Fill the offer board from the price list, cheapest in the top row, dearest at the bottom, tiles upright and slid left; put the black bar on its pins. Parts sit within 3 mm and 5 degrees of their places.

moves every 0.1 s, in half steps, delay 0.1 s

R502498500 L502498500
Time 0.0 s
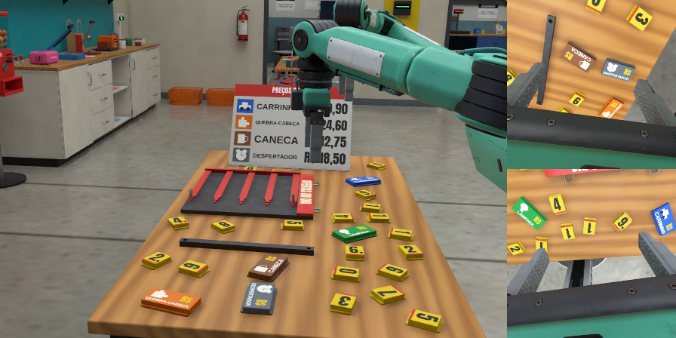C516 R562561623500600499501501600110e599519708 L529573516500600500499500400110e586532444

R502494500 L502494500
R502486500e498488498 L502486500e498488504
R504474500e498474500 L502472500e498474502
R504460500e496464500 L504460500e496462502
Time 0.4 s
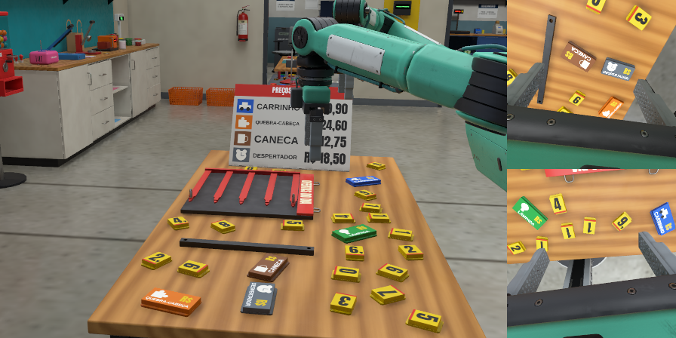C516 R561559623501600499501501600110e599516708 L529570516500600500499500400110e587529445

R504450500e496456498 L504452500e496456502
R502444500e498452496 L502444500e498452504
R502448500e498456496 L502446500e498456504
R502458500e496462498 L504458500e496462504
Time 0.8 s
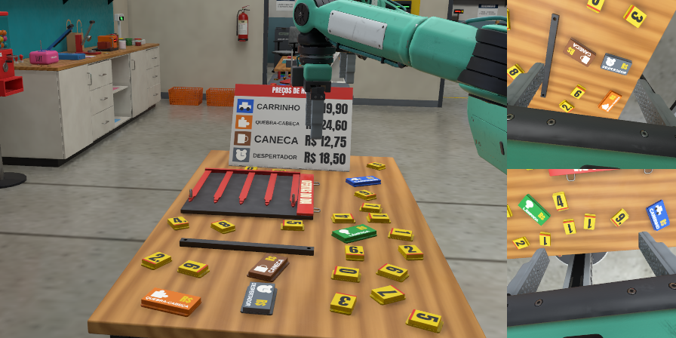C516 R562548623500600499501501600110e599506708 L529559516500600500499500400110e587519445

R502458500e496460498 L502458500e496462504
R502456500e496460498 L502456500e496458504
R504456500e496460498 L502454500e498458504
R504460500e496460498 L504460500e498460502
